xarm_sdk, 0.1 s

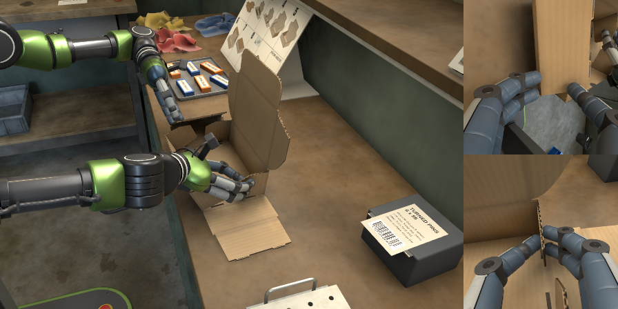R 534 -100 44, 87 -2 -49, -1 -100 2, 0, tips 0 -6 145, 12 9 146, -12 10 147. L 444 158 65, 23 -65 -73, -10 -76 65, 32, tips 0 40 147, 12 -8 147, -12 -9 147. Base. Camera 343 -656 554, 23 77 -60, 96 -29 0
right.set_servo_cartesian([533.9, -100.2, 44.4, 178.0, -60.3, 1.3])
right.set_gripper_position(0)
right.move_thumb(0.0, -6.2, 145.1)
right.move_index(11.5, 9.4, 146.5)
right.move_middle(-11.5, 9.7, 146.9)
left.set_servo_cartesian([444.0, 158.3, 65.4, 138.3, -13.7, 4.7])
left.set_gripper_position(213)
left.move_thumb(0.0, 40.3, 146.6)
left.move_index(11.5, -8.1, 146.6)
left.move_middle(-11.5, -8.7, 147.0)
base.move(0.0, 0.0, 0.0)

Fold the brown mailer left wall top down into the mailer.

right.set_servo_cartesian([534.2, -100.5, 43.1, 178.0, -60.1, 1.1])
right.set_gripper_position(1)
right.move_thumb(0.0, 0.6, 142.1)
right.move_index(11.5, 2.9, 143.8)
right.move_middle(-11.5, 3.8, 144.8)
left.set_servo_cartesian([394.4, 152.1, 64.4, 137.3, -14.0, 6.5])
left.set_gripper_position(212)
left.move_thumb(0.0, 40.3, 147.0)
left.move_index(11.5, -8.2, 146.6)
left.move_middle(-11.5, -8.3, 146.9)
